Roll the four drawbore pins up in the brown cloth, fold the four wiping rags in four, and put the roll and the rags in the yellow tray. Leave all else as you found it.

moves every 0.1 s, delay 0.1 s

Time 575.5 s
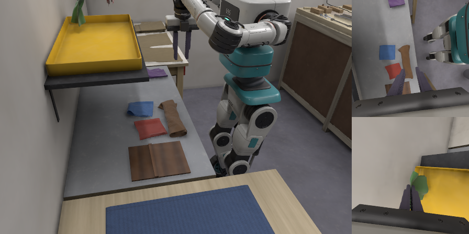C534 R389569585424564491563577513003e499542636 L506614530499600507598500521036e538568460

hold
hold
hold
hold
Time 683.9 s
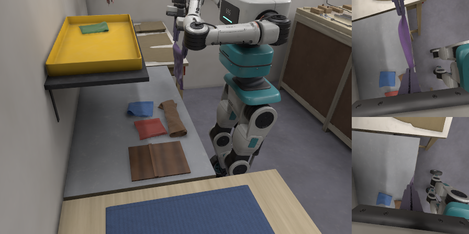C534 R500629630489598484597514521002e545577704 L510629580484598511597514521002e519580499

R503507501 L503507501
R506515501 L506515502
R507521502 L507521502
R505524502 L506524501
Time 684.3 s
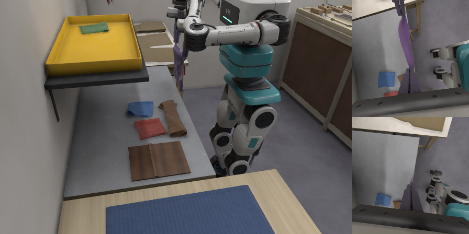C534 R501632630489598484597514521002e546578705 L512632580483598511597514521002e519582499

R503524501 L503524501
R500521501 L500521501
R495518499500500502500 L494518499500500502500
R488515498499500504500 L488516497499500504500
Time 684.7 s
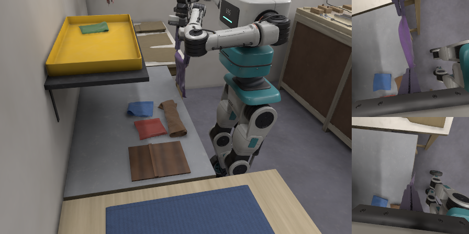C534 R502643630489598484597514521002e549579705 L513642581483598511597514521002e519587499

R481513496499500505500 L481513496499500505500
R475512495499500505500 L475512495499499505500
R472511494499500505500 L472512494499499504500
R471511495499500505500 L471511494500500504500
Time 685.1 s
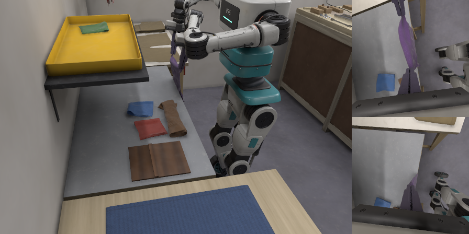C534 R495649629483597483596520521002e545579704 L505649579477597509596520521002e520589498

R473512495499500505500 L473511494500500505500
R475512495499500505500 L476512495499500506500
R477513495499500505500e488496494 L477513495499500506500
R478513496499500505500e488496494 L477514496499500505500
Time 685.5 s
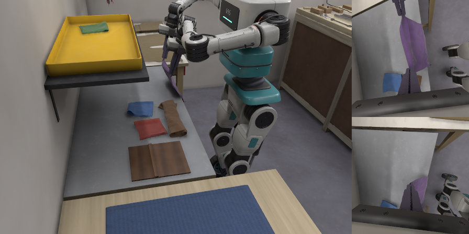C534 R483654626477596481594527520002e538577702 L494654577471595508594527521002e520591496

R478513496499500506500e489497493 L477514495499500505500
R478514496499500506500 L478514496499500505500
R477513495499500505500 L478513496499500505500
R478514496499500505500 L479514496499500505500
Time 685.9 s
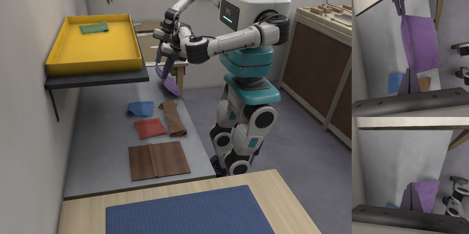C534 R474660625471593480592533520002e532576699 L485660575465593507592533520002e521593496

R479514496499500505500 L479514495499500505500
R479514496498500505500 L479514495499500505500
R479514495499500505500 L478514496500500505500
R479514495499500504500 L478514496500500504500e500504503
